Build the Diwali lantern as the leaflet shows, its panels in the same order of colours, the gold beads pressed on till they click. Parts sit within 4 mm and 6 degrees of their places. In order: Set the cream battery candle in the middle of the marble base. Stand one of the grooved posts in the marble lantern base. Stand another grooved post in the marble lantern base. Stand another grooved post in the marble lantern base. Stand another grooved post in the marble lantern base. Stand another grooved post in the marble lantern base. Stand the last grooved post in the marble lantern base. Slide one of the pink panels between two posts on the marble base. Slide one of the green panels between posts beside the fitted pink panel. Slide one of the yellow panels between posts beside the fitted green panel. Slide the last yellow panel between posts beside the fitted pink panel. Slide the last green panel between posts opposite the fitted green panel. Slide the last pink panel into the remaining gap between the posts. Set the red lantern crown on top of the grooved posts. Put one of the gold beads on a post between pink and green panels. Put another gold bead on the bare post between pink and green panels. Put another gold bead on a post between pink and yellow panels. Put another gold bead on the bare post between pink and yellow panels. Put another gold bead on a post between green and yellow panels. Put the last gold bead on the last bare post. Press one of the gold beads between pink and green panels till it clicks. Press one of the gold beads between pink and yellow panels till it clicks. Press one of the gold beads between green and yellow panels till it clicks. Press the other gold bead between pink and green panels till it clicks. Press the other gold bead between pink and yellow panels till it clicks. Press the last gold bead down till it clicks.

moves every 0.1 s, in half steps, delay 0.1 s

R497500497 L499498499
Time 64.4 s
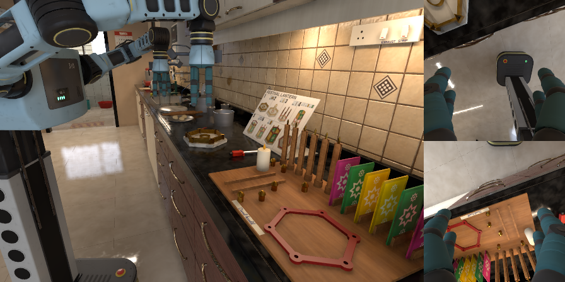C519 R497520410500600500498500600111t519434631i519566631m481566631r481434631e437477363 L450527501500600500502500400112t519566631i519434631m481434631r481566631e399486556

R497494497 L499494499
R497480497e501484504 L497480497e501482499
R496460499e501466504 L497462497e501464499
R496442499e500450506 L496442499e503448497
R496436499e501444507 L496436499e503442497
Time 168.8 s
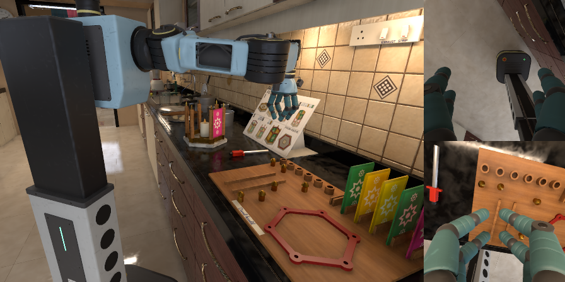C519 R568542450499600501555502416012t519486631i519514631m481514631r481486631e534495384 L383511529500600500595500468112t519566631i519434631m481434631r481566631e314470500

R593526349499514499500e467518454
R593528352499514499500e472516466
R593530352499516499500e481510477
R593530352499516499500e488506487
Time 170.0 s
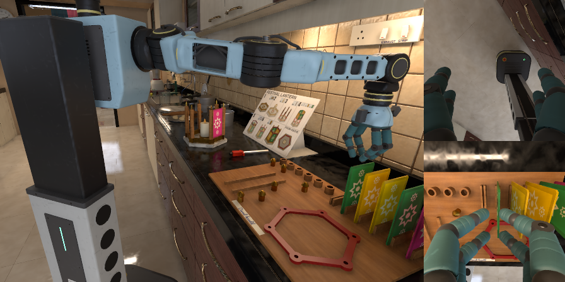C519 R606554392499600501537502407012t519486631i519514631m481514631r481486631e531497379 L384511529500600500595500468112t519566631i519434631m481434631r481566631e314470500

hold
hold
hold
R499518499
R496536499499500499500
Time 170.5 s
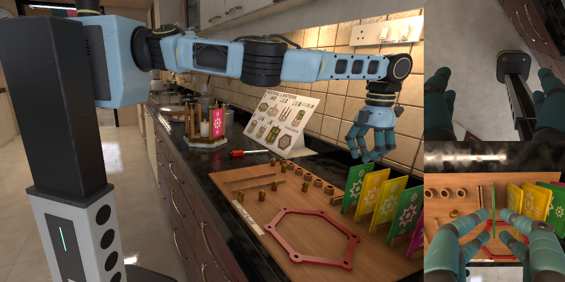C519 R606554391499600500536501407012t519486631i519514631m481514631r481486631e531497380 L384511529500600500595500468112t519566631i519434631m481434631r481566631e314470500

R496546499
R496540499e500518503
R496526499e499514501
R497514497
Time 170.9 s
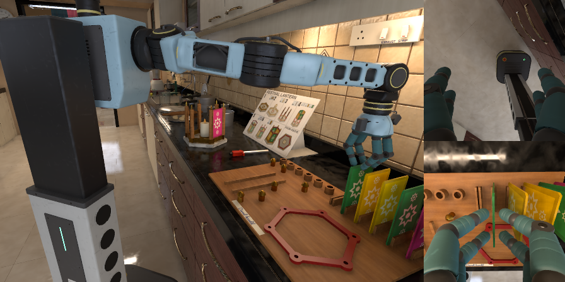C519 R606560391500600500536500407012t519486631i519514631m481514631r481486631e531498380 L384511529500600500595500468112t519566631i519434631m481434631r481566631e314470500

hold
Rt500505500i500496500m500494500r500504500
R497498500
Rt500505500i500496501m500494500r500504501
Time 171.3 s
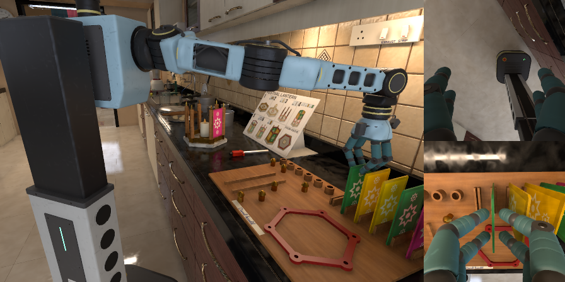C519 R606562391500600500536500407010t519487631i519513631m481513631r481487631e531499380 L384511529500600500595500468112t519566631i519434631m481434631r481566631e314470500

Rt500505499i500496500m500494499r500504500
Rt500505500i500495500m500495500r500505500
Rt500501500i500495500m500499500r500506500
Rt500507496i500489495m500488494r500511495
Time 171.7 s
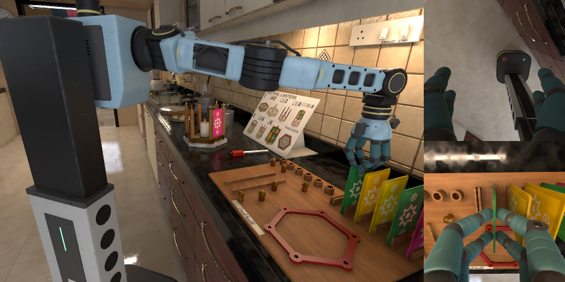C519 R606562391500600500536500407000t519492631i519509631m481508632r481491631e531499380 L384511529500600500595500468112t519566631i519434631m481434631r481566631e314470500

Rt500514492i500478488m500476486r500521488
Rt500520488i500471480m500468478r500529480
hold
Rm500470480
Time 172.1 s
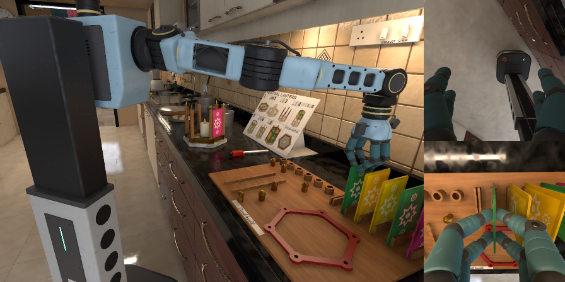C519 R606562391500600500536500407000t519494630i519506631m481506631r481494631e531499380 L384511529500600500595500468112t519566631i519434631m481434631r481566631e314470500

hold
hold
R496496499
R494496500
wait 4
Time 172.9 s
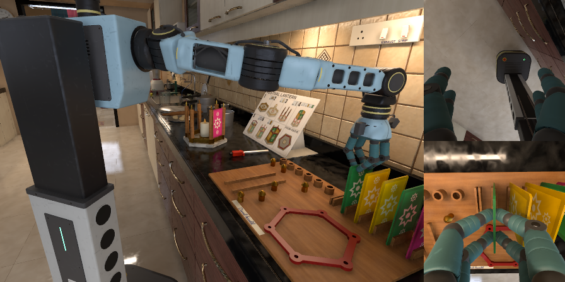C519 R606562391500600500536500407000t519494630i519506631m481506631r481494631e531499380 L384511529500600500595500468112t519566631i519434631m481434631r481566631e314470500

R497478497
R497458500
R491428505
R481408518500502500500
R455406551500506500500e477496470
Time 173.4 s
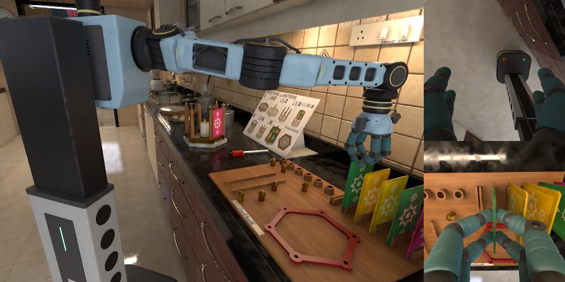C519 R606557391500600500536500407000t519494630i519506631m481506631r481494631e530498379 L384511529500600500595500468112t519566631i519434631m481434631r481566631e314470500

R426416585500510500500e471508464
R405428611500512500500
R394436624500514500500
R391440629500514500500
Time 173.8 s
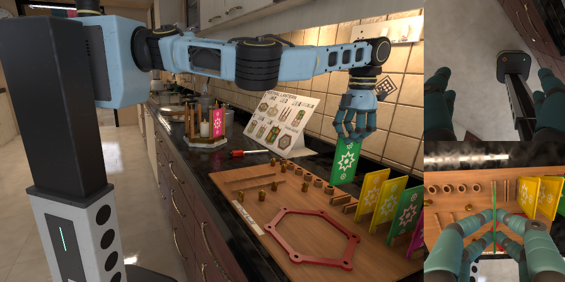C519 R600545400501600500533500406000t519494630i519506631m481506631r481494631e527498374 L384511529500600500595500468112t519566631i519434631m481434631r481566631e314470500

R389442632501514501500
R387444631500514503500
R387444631501514504500
R387444631501514504500e530490537
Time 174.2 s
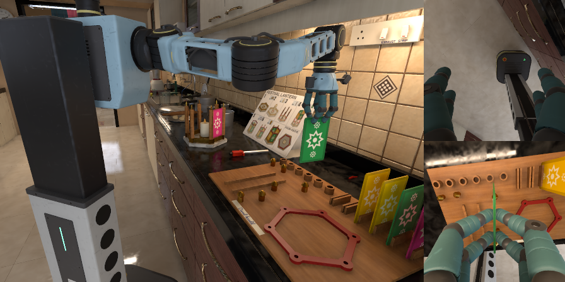C519 R582535422502600499526499403000t519494630i519506631m481506631r481494631e526497372 L384511529500600500595500468112t519566631i519434631m481434631r481566631e314470500

R387446634503514503500t500518490m500470479e536486546
R387446634501516501500e544484563
R387450634501516501500
R386452632501516501500
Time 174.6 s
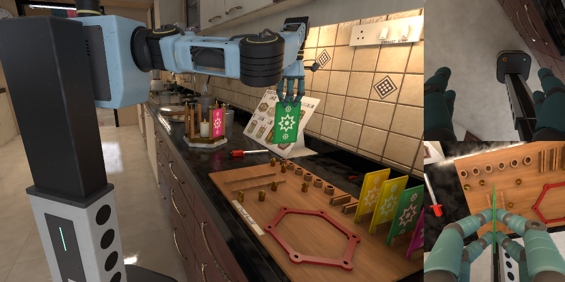C519 R568528440501600499519499402000t519494630i519506631m481506631r481494631e530495379 L384511529500600500595500468112t519566631i519434631m481434631r481566631e314470500

R384456634501514501500
R383458635501514501500
R384462636501514501500
R384466636500514503500
